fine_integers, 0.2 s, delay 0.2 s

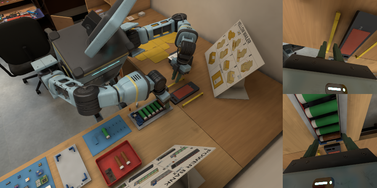R 460 155 40, 2 24 -97, -100 9 0, 77. L 395 323 53, -3 -25 -97, 100 -9 -1, 22. Base. Camera 852 -282 802, -51 39 -77, 64 77 -4
45987,15459,4006,-19919,21822,2494,7698,39499,32345,5335,21836,20064,-2833,2204,0,0,0

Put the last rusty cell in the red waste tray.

45973,15440,4012,-19868,21754,2488,5826,39498,32342,5335,21839,20072,-2827,2204,0,-3,0
